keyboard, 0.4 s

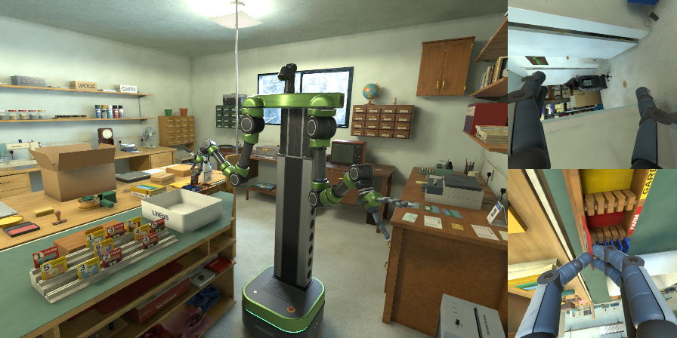R -413 452 1831, -16 91 -39, 83 -9 -55, 0, tips 0 -9 145, 12 6 146, -12 6 147. L 520 391 913, 31 31 -90, -10 95 29, 126, tips 0 75 145, 12 -74 147, -12 -74 147. Base. Camera 587, 0 22 98, 100 -1 0

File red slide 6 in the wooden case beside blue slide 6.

R> k1
